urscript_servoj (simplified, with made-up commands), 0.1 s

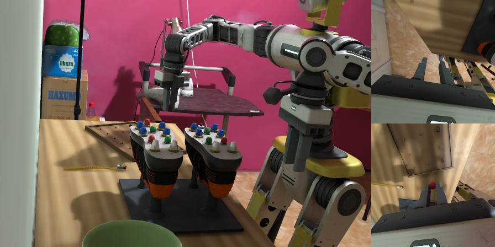R joints 82 85 -92 129 -97 83 -61, 314 -336 957, 0 -1 -100, -97 -25 0, 15. L joints 47 83 -34 123 -87 103 30, 330 359 1047, 0 0 -100, -14 -99 0, 30. Torso joints 456. Base. Camera 892 1043 1350, -41 -87 -28, -91 39 12
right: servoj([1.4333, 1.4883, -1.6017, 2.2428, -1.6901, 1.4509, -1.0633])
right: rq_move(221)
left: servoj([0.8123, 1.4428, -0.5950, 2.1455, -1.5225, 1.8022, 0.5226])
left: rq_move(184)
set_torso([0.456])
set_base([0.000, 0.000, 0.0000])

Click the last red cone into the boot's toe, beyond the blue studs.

right: servoj([1.5384, 1.3371, -1.6609, 2.3068, -1.6512, 1.4893, -1.1144])
right: rq_move(254)
left: servoj([0.8039, 1.4463, -0.5998, 2.1464, -1.5279, 1.7896, 0.5202])
set_torso([0.459])
set_base([0.000, 0.000, -0.0002])
